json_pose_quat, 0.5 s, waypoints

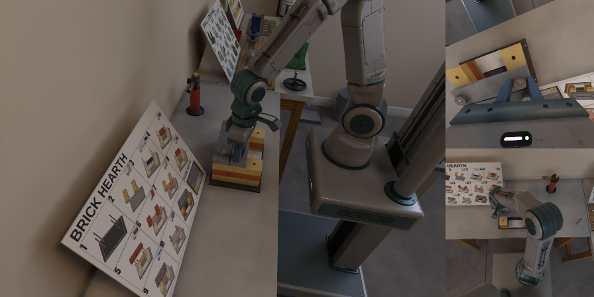R 414 154 117, 0 -1 -100, 24 97 -1, 33. Base. Camera 397 753 683, 8 -73 -68, -98 -17 6
{"arm": {"position": [0.414, 0.154, 0.117], "rotation": [0.000, -0.119, -0.993, 0.007], "gripper": 0.033}, "base": [0.000, 0.000, 0.000]}

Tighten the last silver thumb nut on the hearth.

{"arm": {"position": [0.414, 0.154, 0.116], "rotation": [-0.001, -0.088, -0.996, 0.007], "gripper": 0.016}}
